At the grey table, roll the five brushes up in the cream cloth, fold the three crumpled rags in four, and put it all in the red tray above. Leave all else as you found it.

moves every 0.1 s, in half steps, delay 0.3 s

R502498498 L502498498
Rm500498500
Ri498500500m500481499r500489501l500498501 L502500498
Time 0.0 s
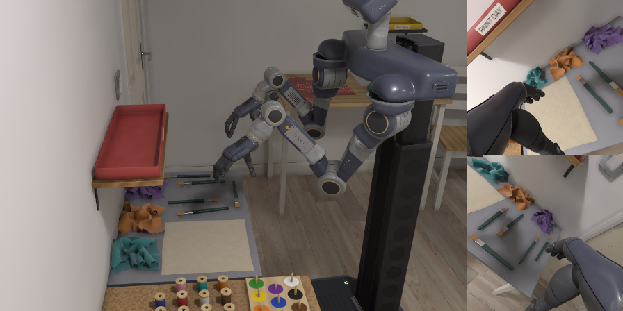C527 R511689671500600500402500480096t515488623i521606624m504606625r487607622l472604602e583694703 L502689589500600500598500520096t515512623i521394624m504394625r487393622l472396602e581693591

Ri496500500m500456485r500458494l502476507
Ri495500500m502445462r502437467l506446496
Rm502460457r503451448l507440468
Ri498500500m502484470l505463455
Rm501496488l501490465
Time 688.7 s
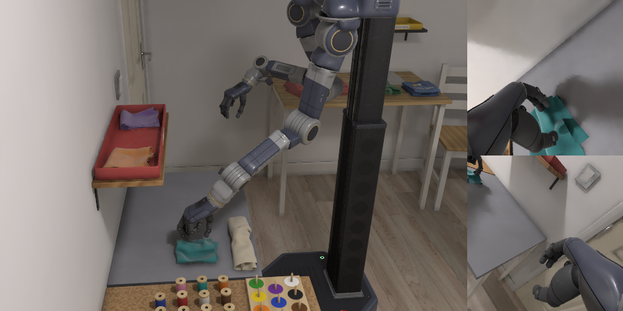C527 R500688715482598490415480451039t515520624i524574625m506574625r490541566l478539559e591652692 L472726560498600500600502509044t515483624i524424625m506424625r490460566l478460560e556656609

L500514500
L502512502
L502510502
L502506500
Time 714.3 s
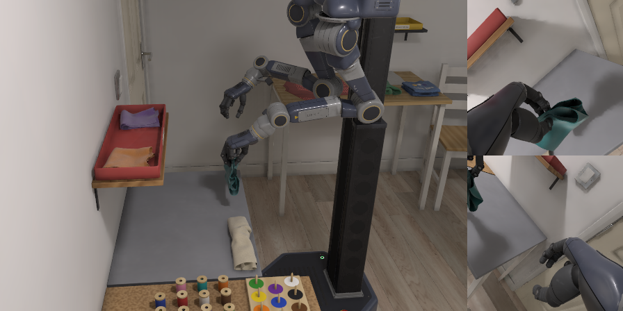C527 R500688715482598490415480451039t515520624i524574625m506574625r490541566l478539559e591652693 L500697625483599500598517496002t516459622i523442624m506443624r490457556l478458551e612646631

L476418470
L472402464
L474406466
L474408466
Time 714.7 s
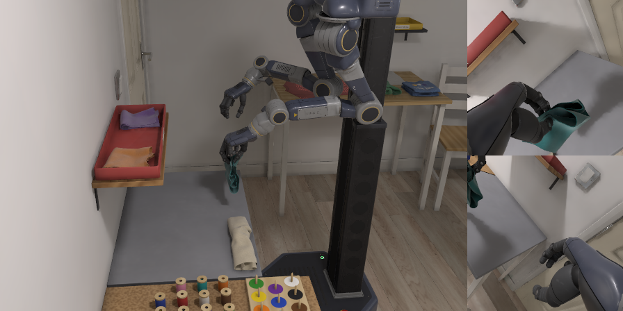C527 R500688715482598490415480451039t515520624i524574625m506574625r490541566l478539559e591652693 L498688622483598500598517497002t516459622i523442624m506443624r490457556l478458551e609648629

L474410466
L474414464500498502500
L476418464
L476422464502498502500
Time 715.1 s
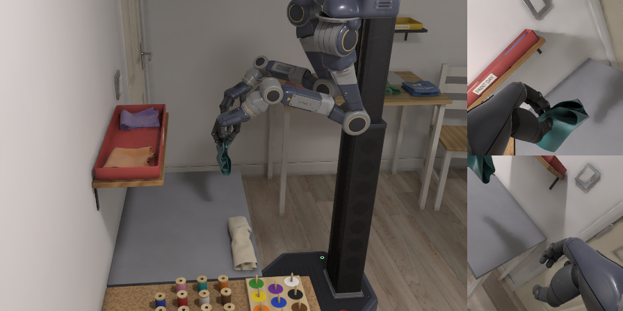C527 R499688715482598490415480451039t515520624i524574625m506574625r490541566l478539559e591652693 L492670615483598500598517496002t516459622i523442624m506443624r490457556l478458551e599654623

L476426464502496504500
L478426464500496504500
L478426464500496504500
L474426464500496504500
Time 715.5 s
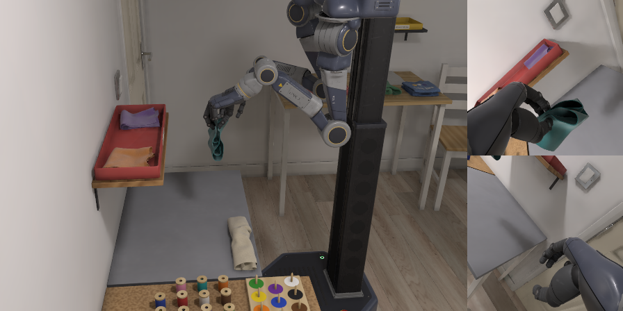C527 R499688715482598490415480451039t515520624i524574625m506574625r490541566l478539559e591652693 L486651606480598500598520499002t516459622i523442624m506443624r490457556l478458551e577659606

L470430466500496502500e416468428
L462434466500496502500
L454438464500496504500
L450440466500496504500
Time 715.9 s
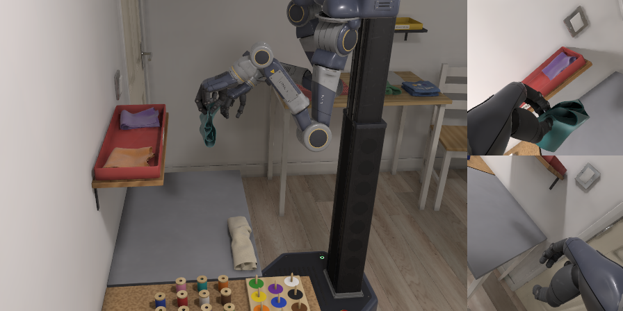C527 R499688715482598490415480451039t515520624i524574625m506574625r490541566l478539559e591652693 L480635598478598500598522502002t516459622i523442624m506443624r490457556l478458551e558655590

L446442468500496504500
L444448468500496504500
L440454470500496504500
L434466474500496506500
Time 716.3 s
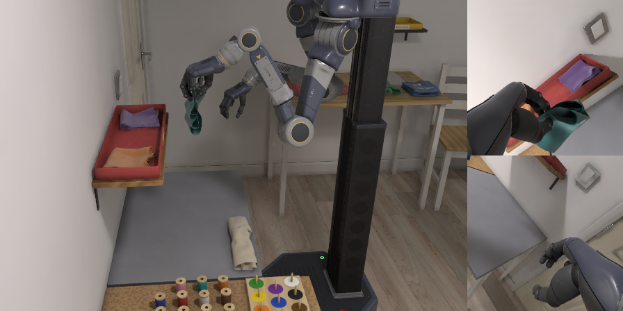C527 R499688715482598490415480451039t515520624i524574625m506574625r490541566l478539559e591652693 L468622590476597499597524505002t516459622i523442624m506443624r490457556l478458551e543645580

L430478474498496506500
L426490478498498506500
L424496480500498506500
L424502480500498508500
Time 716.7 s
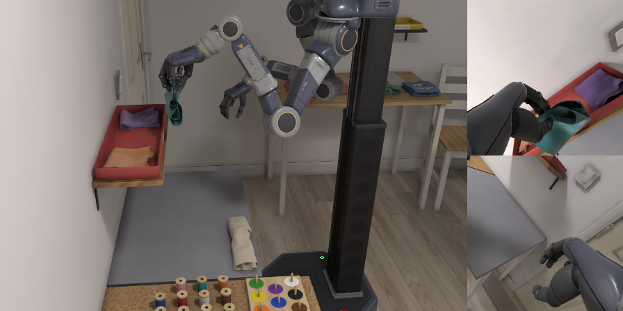C527 R499688715482598490415480451039t515520624i524574625m506574625r490541566l478539559e591652692 L453614584474596498596526507002t516459622i523442624m506443624r490457556l478458551e533636576

L426506482498498508500
L432512486498500508500
L436518490498500510500e490492502
L446526492498500510500e496498502
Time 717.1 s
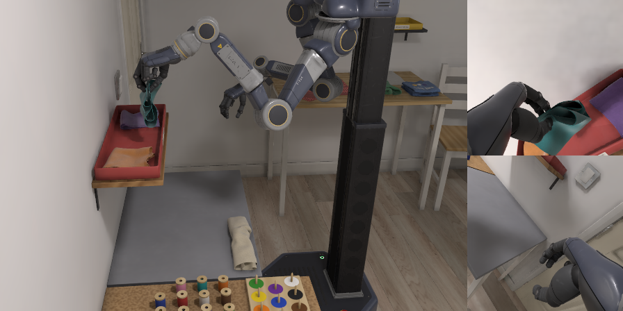C527 R499688715482598490415480451039t515520624i524574625m506574625r490541566l478539559e591652692 L438614580471596498595529508002t516459622i523442624m506443624r490457556l478458551e529632576

L456530496498500510500
L468532500498500510500
L478530500500500510500
L488528500500500510500
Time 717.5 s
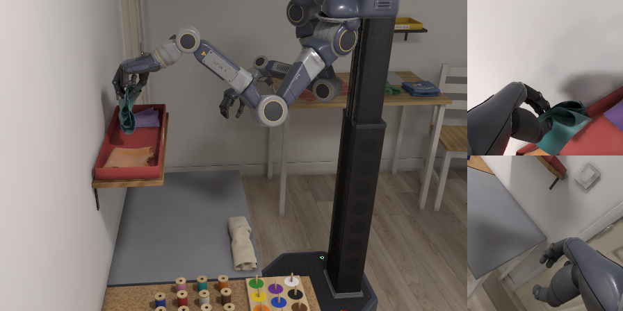C527 R499688715482598490415480451039t515520624i524574625m506574625r490541566l478539559e591652692 L424619577465594497593535508002t516459622i523442624m506442624r490457556l478458551e526630576

L494528500498498508500
L500516500
L502504502500500502500
hold
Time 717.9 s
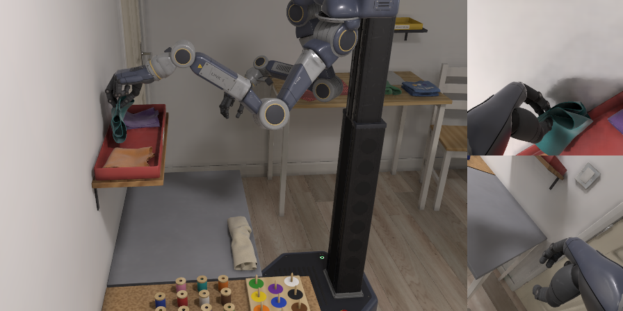C527 R499688715482598490415480451039t515520624i524574625m506574625r490541566l478539559e591652692 L419626577459591496591541508002t516459622i523442624m506442624r490457556l478458551e528634579

hold
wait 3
L504496502
hold
hold
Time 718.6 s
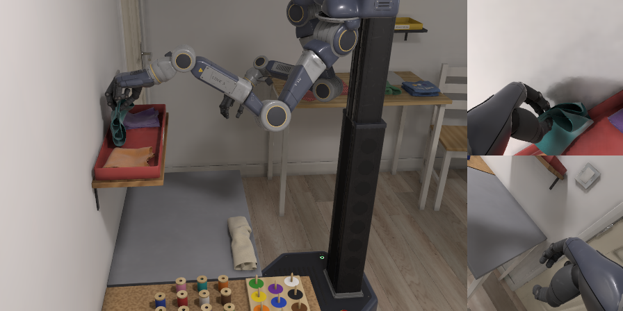C527 R499688715482598490415480451039t515520624i524574625m506574625r490541566l478539559e591652692 L418627577458591496590542508002t516459622i523442624m506442624r490457556l478458551e529634579

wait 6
L504502504500508502500
L504504506500518502500
L502506504500520502500
L502504504500520504500i499506498
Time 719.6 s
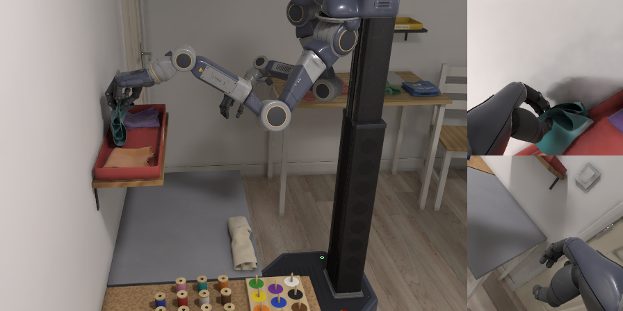C527 R499688715482598490415480451039t515520624i524574625m506574625r490541566l478539559e591652692 L419627577458591496590542508002t516459622i523442624m506442624r490457556l478458551e529634579

L504506504500518504500
L506510506500514504500
L510512508502510502500
L514514506502504502500
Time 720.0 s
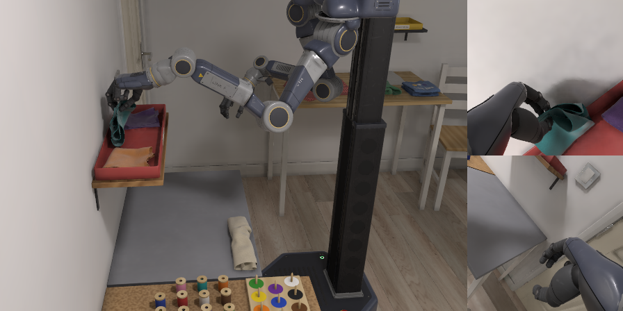C527 R499688715482598490415480451039t515520624i524574625m506574625r490541566l478539559e591652692 L419628578456590503589544494002t516459622i523442624m506442624r490457556l478458551e531635577

L518514504
L518516504500498502500
L518516504500496502500
L520516504500496500500
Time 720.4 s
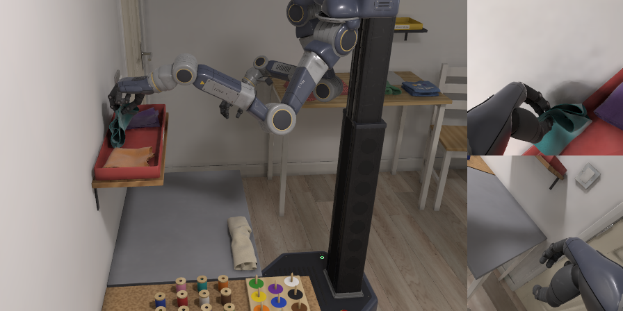C527 R499688715482598490415480451039t515520624i524574625m506574625r490541566l478539559e591652692 L420631579454589506588546489002t516459622i523442624m506442624r490457556l478458551e534638577

L520514502500494500500
L520516502500494500500
L522516504500494498500
L522516504498494498500
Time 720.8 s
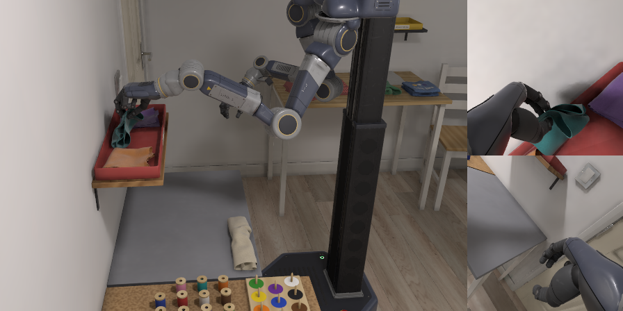C527 R499688715482598490415480451039t515520624i524574625m506574625r490541566l478539559e591652692 L424635580454589505588547492002t516459622i523442624m506442624r490457556l478458551e538642579

L522518504498494494500
L522518502500494490500
L522518502500494488500
L520518504500494488500
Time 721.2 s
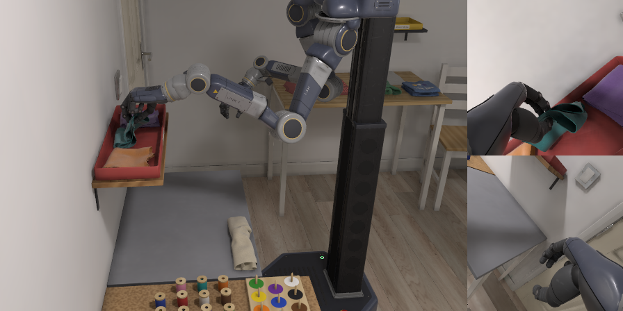C527 R499688715482598490415480451039t515520624i524574625m506574625r490541566l478539559e591652692 L428638580454589503589546495002t516459622i523442624m506442624r490457556l478458551e541645581

L514512504500496492500
hold
hold
hold
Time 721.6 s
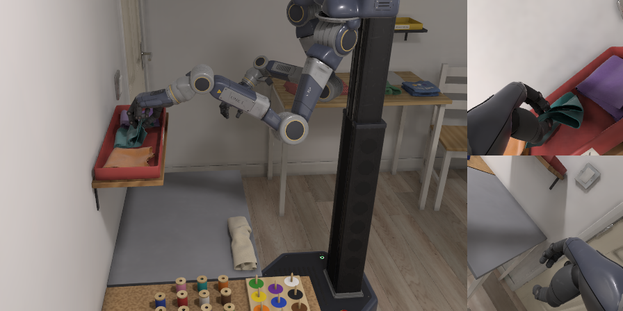C527 R499688715482598490415480451039t515520624i524574625m506574625r490541566l478539559e591652692 L433644580462593500593538500002t516459622i523442624m506442624r490457556l478458551e543646583

L504502500500498494500
L508508498500496488500
L510512498500494486500
L512512500500494486500
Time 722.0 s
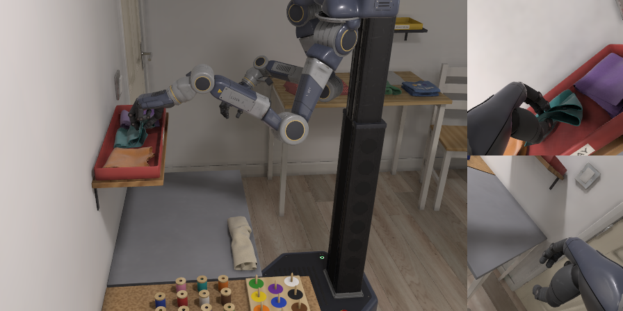C527 R499688715482598490415480451039t515520624i524574625m506574625r490541566l478539559e591652692 L433644580464593500593536500002t516459622i523442624m506442624r490457556l478458551e542646583

L510510500500494488500
L506508498500494488500
L504508498500494488500
L504508498500494490500
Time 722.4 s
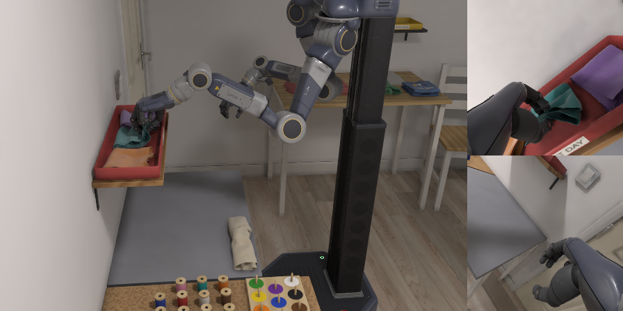C527 R499688715482598490415480451039t515520624i524574625m506574625r490541566l478539559e591652692 L435647580473596499596527504002t516459622i523442624m506442624r490457556l478458551e541645582

L504506500500496494500
hold
hold
hold
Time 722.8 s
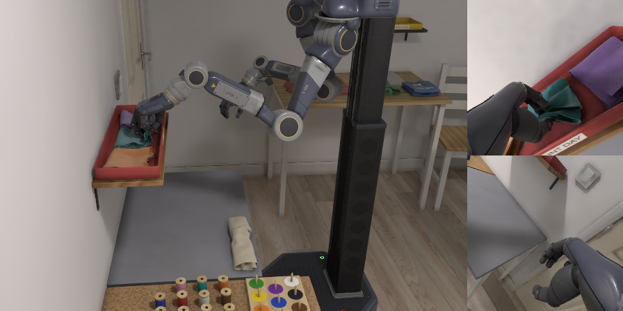C527 R499688715482598490415480451039t515520624i524574625m506574625r490541566l478539559e591652692 L436649579481598498598519509002t516459622i523442624m506442624r490457556l478458551e538643582

L502498500
L500498500t501490497
L498498500t501494498i500504499m500505498r500501502l500501501
L498498502t500504501i500498500m500498500r500501504l501502505
L498500502t499510502i501494501m500494501r500502508
L498500500t499511502m500494501l501501506
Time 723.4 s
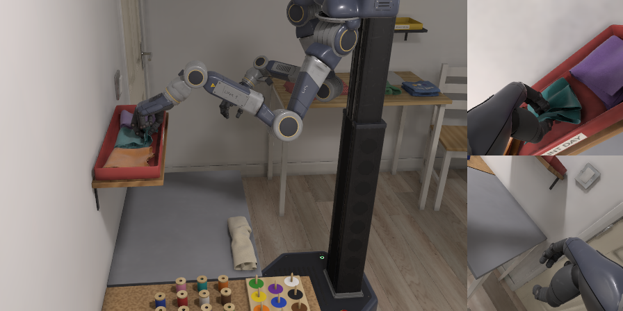C527 R499688715482598490415480451039t515520624i524574625m506574625r490541566l478539559e591652692 L436649579481598498598519509002t516460622i523442624m506442624r490457556l478459551e538643582

L498498500t500511501i500493501m500492501r500501505
Lt500505500i500496500m500496500l500500502
L500498500t500506500i500494500m500494500l500500501
L498498500
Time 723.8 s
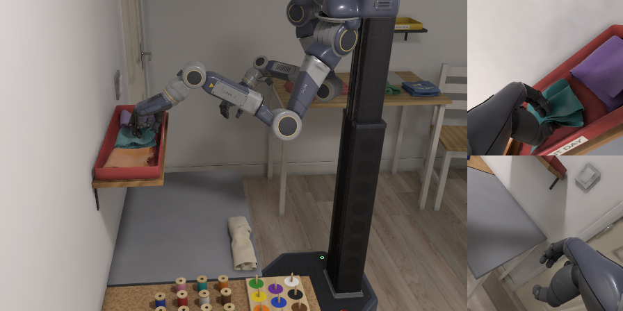C527 R499688715482598490415480451039t515520624i524574625m506574625r490541566l478539559e591652692 L435649579481598498598519509017t515469624i524437625m506437625r490459564l479461558e537643582

hold
hold
hold
hold
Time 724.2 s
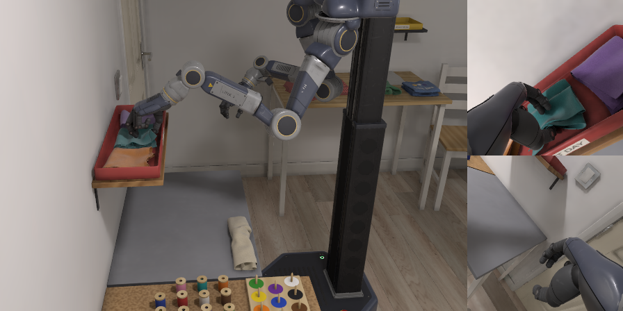C527 R499688715482598490415480451039t515520624i524574625m506574625r490541566l478539559e591652692 L434649579481598498598519509032t515476624i524430625m506430625r490460566l479461559e537642582

L504488502
L504480502
L504474500
L504474500
L504474502500500502500
L504474502e496492490
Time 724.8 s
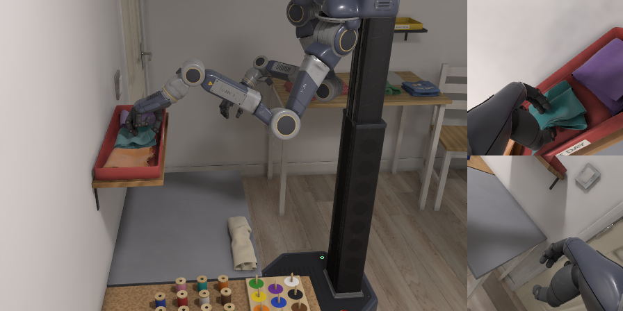C527 R499688715482598490415480451039t515520624i524574625m506574625r490541566l478539559e591652692 L434646579481598498598519509032t515476624i524430625m506430625r490460566l479461559e536641581

L506474502500500502500
L506472500500500504500
L510472500
L516472498500500502500t500501500i500499500m500499500
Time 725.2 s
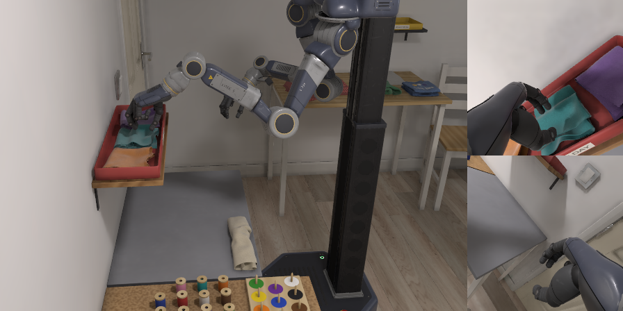C527 R499688715482598490415480451039t515520624i524574625m506574625r490541566l478539559e591652692 L435642579480598498598520509032t515476624i524430625m506430625r490460566l479461559e535640580

L524472496500500504500
L532470492t500502500i500498500m500498500
L538470490500500502500
L544470490500500502500t500502500i500498500m500498500
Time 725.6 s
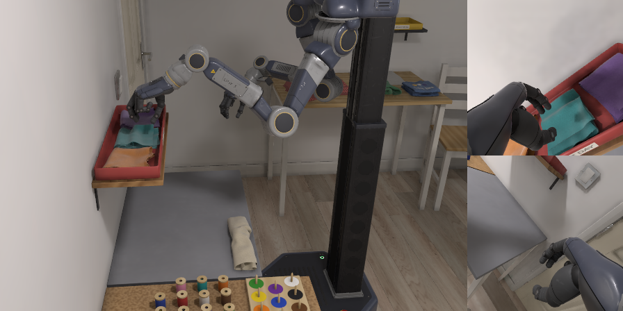C527 R499688715482598490415480451039t515520624i524574625m506574625r490541566l478539559e591652692 L437636579478598498597522509032t515477624i524430625m506430625r490460566l479461559e534639579

L548474490500500502500
L550480488t500502500i500498500m500498500
L556490486
L562498484t501503500i500498500m500498500
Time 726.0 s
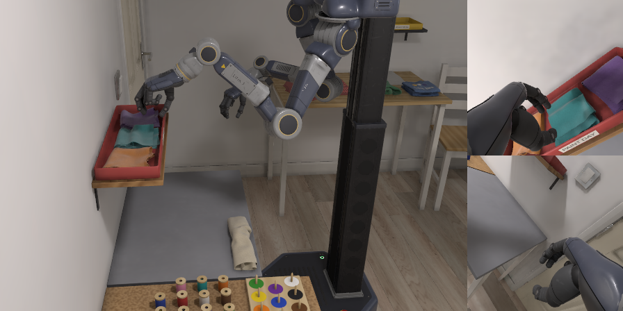C527 R499688715482598490415480451039t515520624i524574625m506574625r490541566l478539559e591652692 L444630577476597498597524509036t515478624i524428625m506427625r490460566l479461559e537640578

L568506484
L570512486i500498500m500498500
L566520486500500498500t500501500
L562526484500500496500
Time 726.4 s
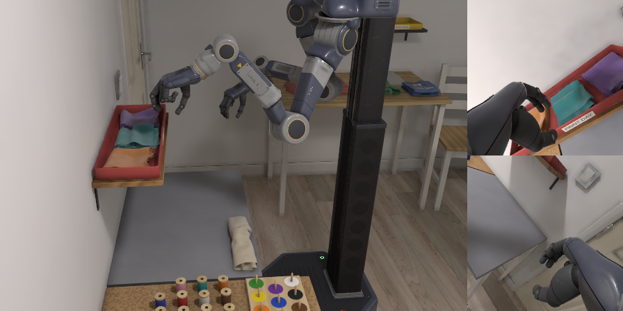C527 R499688715482598490415480451039t515520624i524574625m506574625r490541566l478539559e591652692 L456627573475597498596525509040t515480624i524426625m506425625r490460566l479461559e543644578

L554538486
L548550488500500494500
L542558488500500492500
L538564488500500494500
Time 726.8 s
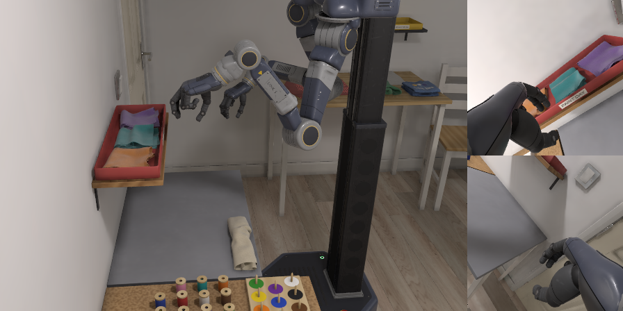C527 R500688715482598490415480451039t515520624i524574625m506574625r490541566l478539559e591652693 L472632569476597498597524509044t515482624i524424625m506423625r490460566l479461559e555651583

L536566490500500494500
L534562490500500494500
L522538494
hold
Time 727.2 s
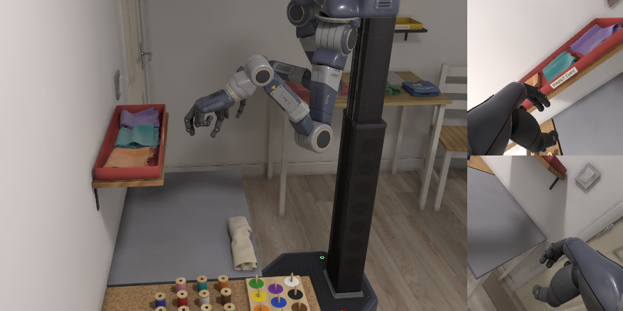C527 R499688715482598490415480451039t515520624i524574625m506574625r490541566l478539559e591652693 L480644567480598498598520509044t515482624i524424625m506423625r490460566l479461559e563655589

hold
hold
hold
Lt500504501i500496501m500498500r500500501
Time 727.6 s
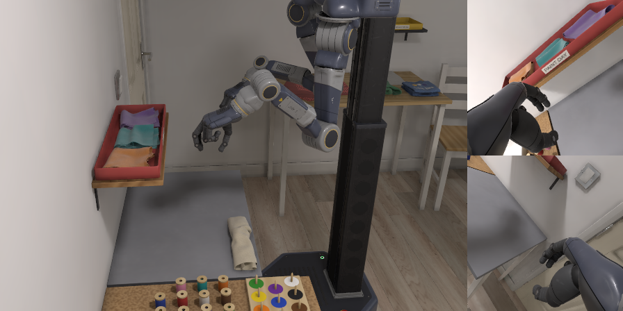C527 R500688715482598490415480451039t515520624i524574625m506574625r490541566l478539559e591652693 L484653566482598498598518509044t515482624i524424625m506423625r490460566l479461559e569657596

Lt500512502i499487502m499491501r499501514l501502506
Lt500522500i498477500m499481501r498490540l501500526
Lt500524498i497478498m498475500r495456553l497477546
Lt500518497i498485497m498480499r498435538l491442538
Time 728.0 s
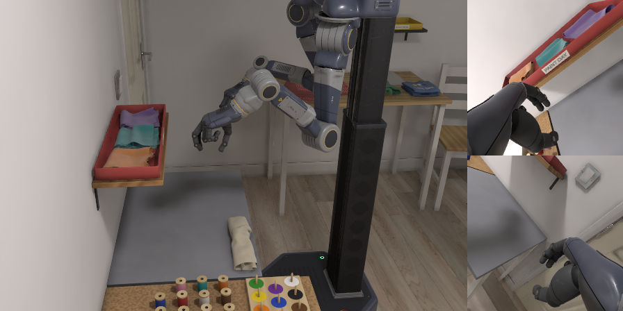C527 R499688715482598490415480451039t515520624i524574625m506574625r490541566l478539559e591652693 L484653566483598498598517509048t515485625i524421626m506422626r490460567l479461559e569657596

Lr500453515l493442516
Lr501478500l496461496
Lr500490498l500484494
L504504502t500496501i500504501m500504499r500497498l500496498
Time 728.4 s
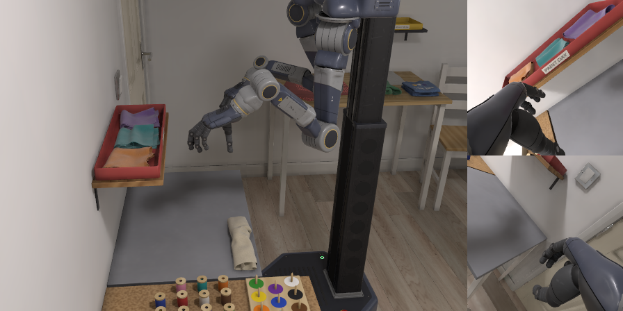C527 R499688715482598490415480451039t515520624i524574625m506574625r490541566l478539559e591652693 L484653566483598498598517509096t515511623i521396625m504396626r487409624l473422610e568657596

L514530502500500496500t500492502i500502501m500501500r500500499
L526558500500500494500t500486503i500504501m500502500r500504500l500502501
L532570500500500496500t500497500i500502500r500502500
L534572502500500496500t500496501i500504501m500503500r500503500l500499500
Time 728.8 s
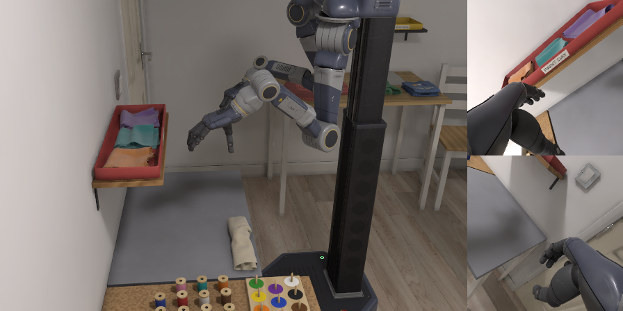C527 R499688715482598490415480451039t515520624i524574625m506574625r490541566l478539559e591652693 L485654566483599498598517509096t515510624i521397625m504396625r488397622l472399604e569657596

L534572502500500494500t500503499i500502500m500503500
L532572502500500494500t500500499i500504500m500505500r500503500l500501500
L530572502500500494500m500505500
L530572502500500494500t500499500i500499500m500501500
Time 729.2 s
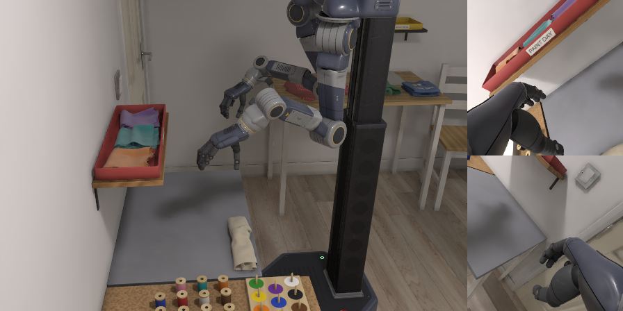C527 R500688715482598490415480451039t515520624i524574625m506574625r490541566l478539559e591652693 L492672566488599499599512509088t515502625i521401626m504398625r488401621l472401605e578659609

L528570502500500496500t499500500i500500499m500502500
L524568502500500496500
L524566502500500496500i500501500
L522566502500500496500
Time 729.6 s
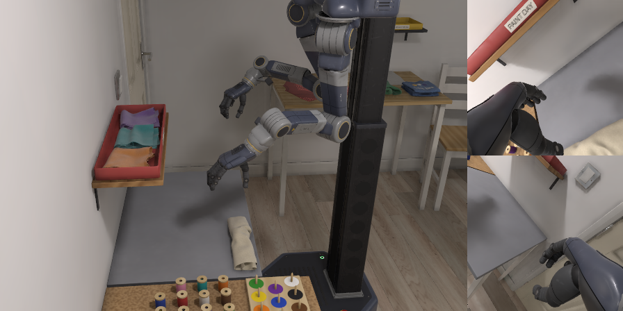C527 R499688715482598490415480451039t515520624i524574625m506574625r490541566l478539559e591652693 L498686566492600499599508509085t515502624i521402626m504402625r488403621l472403606e581658615

L520566502500500496500
L520566502500500494500
L520562502e498498514
L518556502500500498500
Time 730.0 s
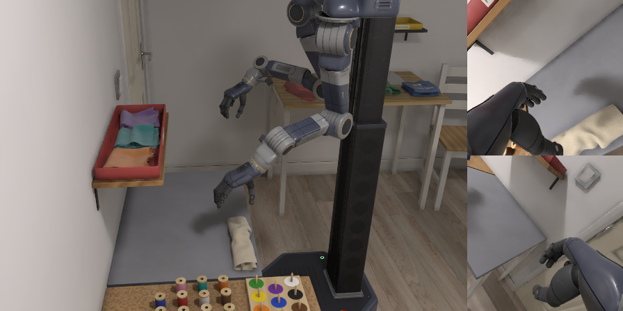C527 R499688715482598490415480451039t515520624i524574625m506574625r490541566l478539559e591652693 L502701567495600500599505509084t515502624i521404625m504403625r488403621l472403606e584657620

L514548502500500498500
L508540502500500498500
L504532500
L504526500
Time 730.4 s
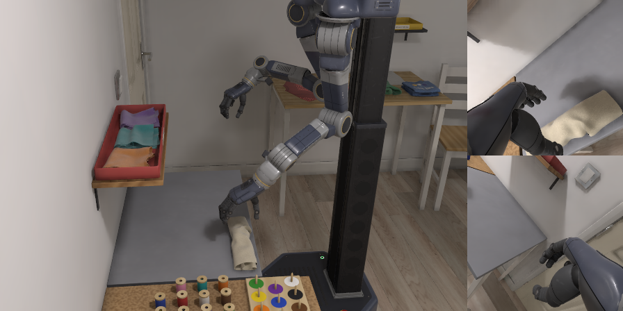C527 R499688715482598490415480451039t515520624i524574625m506574625r490541566l478539559e591652693 L506715567498600500600502509084t515502624i521404626m504403625r488403621l472403606e584657623

L504514500
hold
hold
L500516502t501499500r500501500l500500501
